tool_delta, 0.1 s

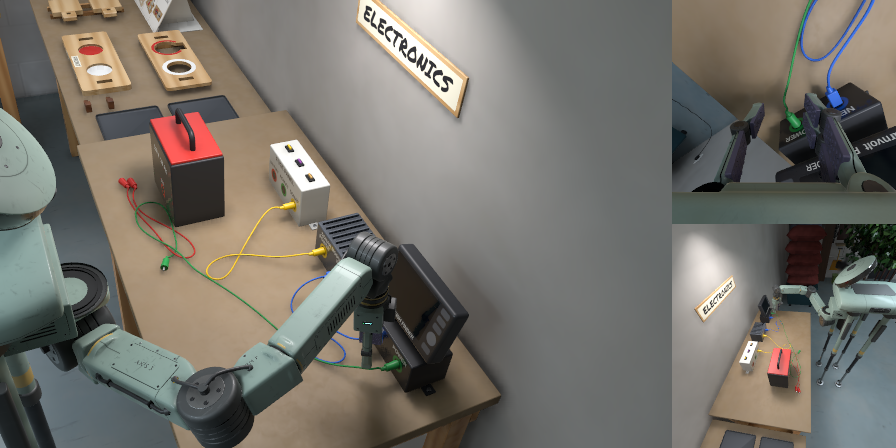R 168 1039 827, 11 99 -2, 16 0 99, 50. Base. Camera 1146, 7 66 75, 100 -10 0

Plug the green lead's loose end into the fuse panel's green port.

R522498499505501553500 B500500500
